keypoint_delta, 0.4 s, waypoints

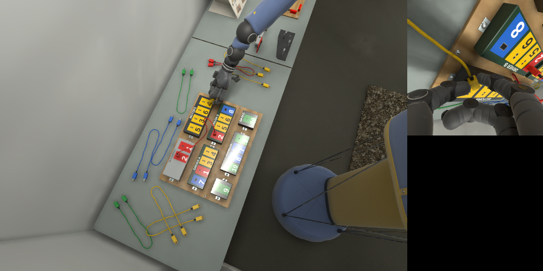R -14 1089 556, -41 79 -45, 18 -41 -89, 0, tips 0 -19 165, 15 11 175, -15 -26 118. Base. Camera 2005, -5 95 32, 100 5 0

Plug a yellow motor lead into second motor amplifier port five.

R503504495496501506497502505t500499499i500496499m500501500 B500500500
